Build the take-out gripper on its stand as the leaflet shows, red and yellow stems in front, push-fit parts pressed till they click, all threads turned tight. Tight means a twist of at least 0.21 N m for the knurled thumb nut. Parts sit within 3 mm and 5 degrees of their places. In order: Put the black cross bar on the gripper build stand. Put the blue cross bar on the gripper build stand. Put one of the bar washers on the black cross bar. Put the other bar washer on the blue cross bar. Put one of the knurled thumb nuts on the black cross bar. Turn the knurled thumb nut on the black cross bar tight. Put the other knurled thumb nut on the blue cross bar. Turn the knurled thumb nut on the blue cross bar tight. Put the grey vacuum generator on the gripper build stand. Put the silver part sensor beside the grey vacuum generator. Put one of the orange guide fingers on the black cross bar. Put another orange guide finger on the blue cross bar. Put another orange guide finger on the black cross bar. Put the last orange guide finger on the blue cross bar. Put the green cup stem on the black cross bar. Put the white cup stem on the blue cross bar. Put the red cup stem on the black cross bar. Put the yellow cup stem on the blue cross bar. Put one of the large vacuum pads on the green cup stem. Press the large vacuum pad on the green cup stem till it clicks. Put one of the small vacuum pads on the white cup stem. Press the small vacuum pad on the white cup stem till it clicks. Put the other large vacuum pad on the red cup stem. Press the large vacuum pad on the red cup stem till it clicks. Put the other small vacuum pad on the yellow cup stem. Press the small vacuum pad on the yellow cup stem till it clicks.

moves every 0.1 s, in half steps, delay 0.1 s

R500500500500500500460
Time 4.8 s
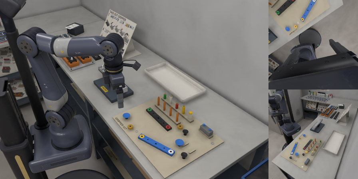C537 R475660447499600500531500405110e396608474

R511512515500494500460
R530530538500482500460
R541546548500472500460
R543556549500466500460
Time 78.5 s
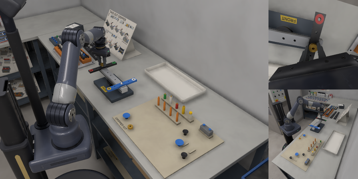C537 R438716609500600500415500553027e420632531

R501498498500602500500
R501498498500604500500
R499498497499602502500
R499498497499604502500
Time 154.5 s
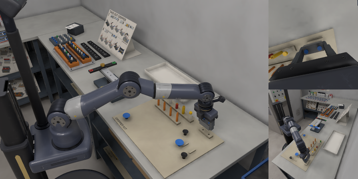C537 R581728480517598512555500416065e487658472

R427454561
R421466566
R420476567
R420484567
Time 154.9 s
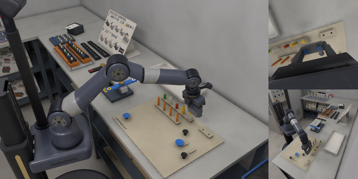C537 R566718493518598512555500416065e474640477

R417486569500500500500
R420486567
R417486569
R418488567
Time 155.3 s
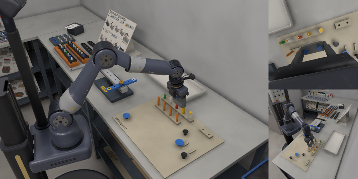C537 R550715506518598511554500416065e461628483

R418488567
R420486567
R418486567499500502500
R418486567
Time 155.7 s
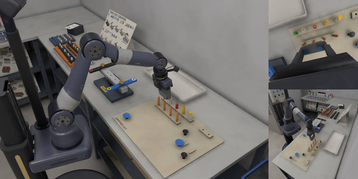C537 R530713523518598511554499416065e449621488

R421488566
R420488567
R421488566
R420486567
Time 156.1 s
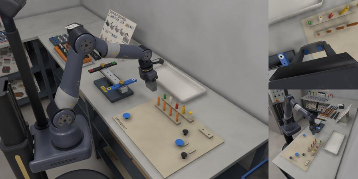C537 R513710538518598510554499416065e438616491

R418488567500500500500
R418488567
R418488567
R421486566
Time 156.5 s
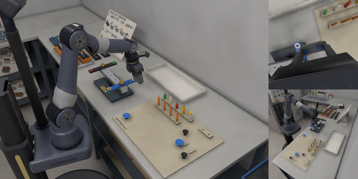C537 R495708553519598510554498416065e430614494

R421488566
R418488567
R421490566
R421492566
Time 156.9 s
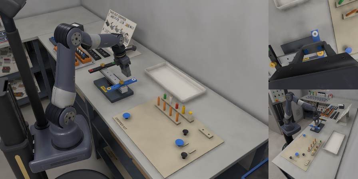C537 R477705568519598510554498416065e424614498

R420498567
R421506564
R427524560
R441540548
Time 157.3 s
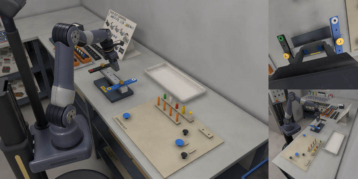C537 R459705583519598510554498416065e419616505

R460546530
R482542512
R496524500
R499508497500502500500
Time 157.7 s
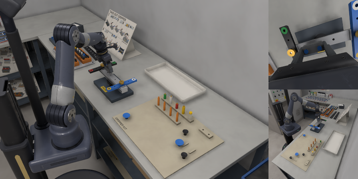C537 R450715591519598510554499416065e418619513

hold
hold
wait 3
R501498496
hold
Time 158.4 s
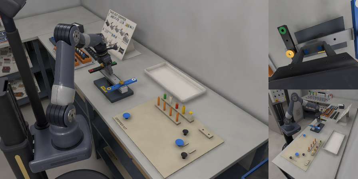C537 R450716591519598510553498416065e418619514

hold
hold
R501500498502498501500
R501500496
R502504494502498501500
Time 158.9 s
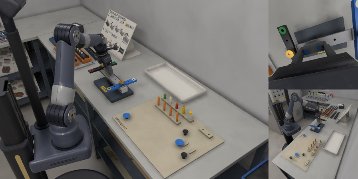C537 R450716591518598511554499416065e418619513

R501508496
R501510498
R501508498
R501510498
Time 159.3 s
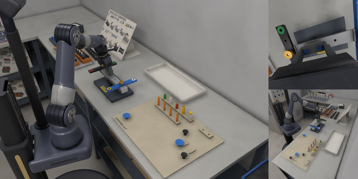C537 R451718590518598511555500416065e419619514

R501510498
R501510498
R501514498
R501518498
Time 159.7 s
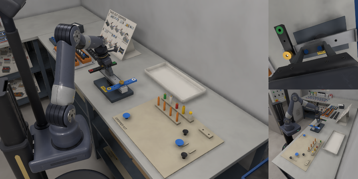C537 R451719590518598512555500416065e419620514

R501522498
R501528498
R502500501500500500500
R503498499
hold
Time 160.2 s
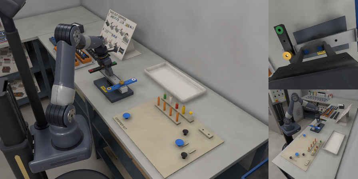C537 R451720590518598512555500416065e419620514

hold
hold
hold
R501496498500500500500
R501494498
hold
hold
R501498498
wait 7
R501498498500500500510
hold
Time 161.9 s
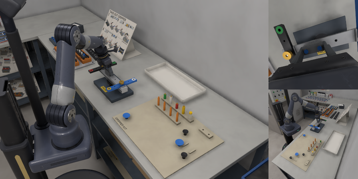C537 R451720590518598512555500416065e419620514

hold
R499500497
R499496497
R501478498
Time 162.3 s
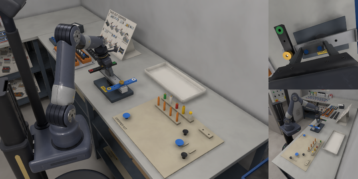C537 R451719590518598512555500416075e419620514

R501460498
R501456498
R505458493
R520452482499500502500
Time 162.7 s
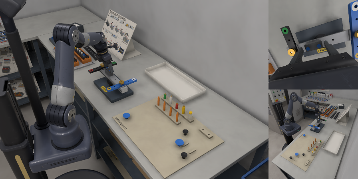C537 R451712590518598512555500416075e418618511

R540450468
R561464453499500502500
R576482442497500503500
R583496436
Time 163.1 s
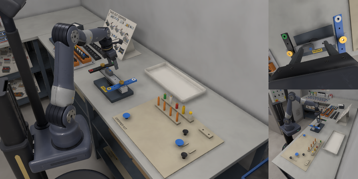C537 R461703582517598511555500416075e419615505

R581506435497500503500
R581510435
R583512436497500503500
R584514434
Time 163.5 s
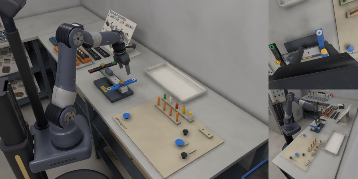C537 R480704569514599509555500416075e425615500

R581514435499500504500
R581512435497500503500
R583512436497502503500
R581514435497502503500
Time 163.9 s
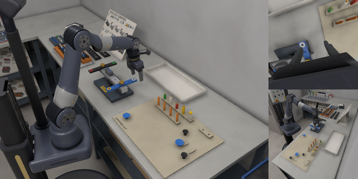C537 R496707556511599508555500416075e434616498

R581512435497500503500
R579512436497500503500
R579514436497500503500
R581514435497500503500
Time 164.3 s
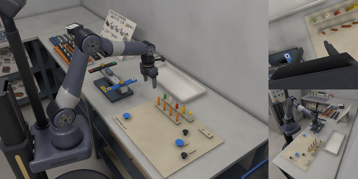C537 R516711541508600505554500416075e444620496

R581514435496500505500
R581512435
R582514433497500503500
R581514435497500503500
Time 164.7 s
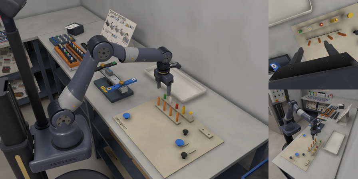C537 R534714527504600503555500416075e457627494

R580514437497500503500
R579514436
R579520436497500501500
R573526440
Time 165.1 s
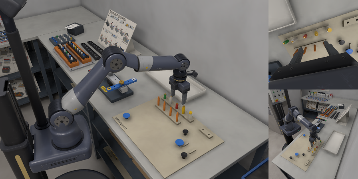C537 R552717513501600501555500416075e471639490

R566532446499500502500
R548534459
R529534475
R513520490498500499500
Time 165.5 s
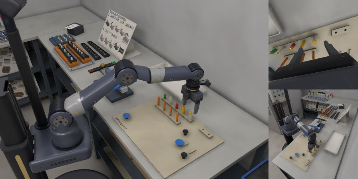C537 R565725503499600500555501416075e483654486

hold
hold
hold
hold
hold
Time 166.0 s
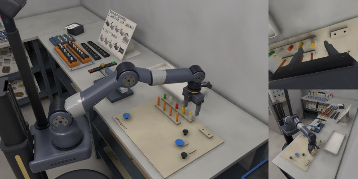C537 R566726503500600500554500416075e485657486

hold
R496498499
hold
R498498499
hold
R498498499500500500460
R498498499500500500460
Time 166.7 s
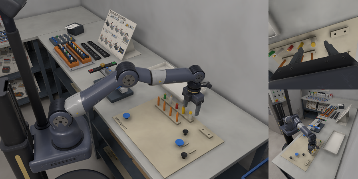C537 R566726503500600500554500416075e485657486

R498498499500500500461
hold
hold
hold
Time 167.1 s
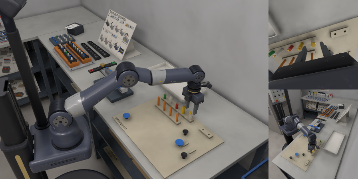C537 R566726503499600499554500416044e485657486

hold
R498514499
R500538500
R500548500
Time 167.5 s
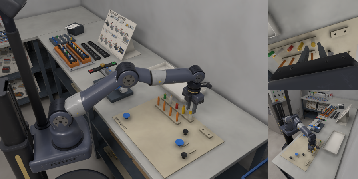C537 R566728503499600499554500416032e485657486

R498544499
R498528499501500498500
R498510499
hold
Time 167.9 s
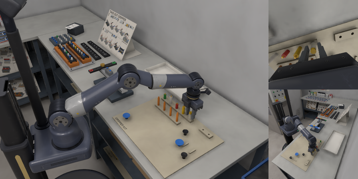C537 R566737503500600500555500416032e486660487

hold
R498498499500500500468
hold
hold
